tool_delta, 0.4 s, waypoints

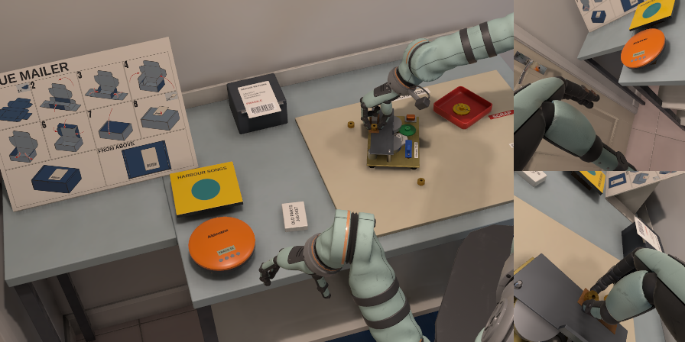R 169 1155 1251, 0 100 0, -99 0 16, 2, tips 12 29 104, 13 52 106, 5 36 56. L -17 1029 739, 0 100 0, 92 0 -40, 81, tips 13 10 103, 18 -89 104, 3 -89 105. Base. Camera 1222, -6 71 70, 100 8 0

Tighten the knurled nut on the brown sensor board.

R499501499499500577498t501509497i502486496m500500498 L501501500500500500500 B500500500
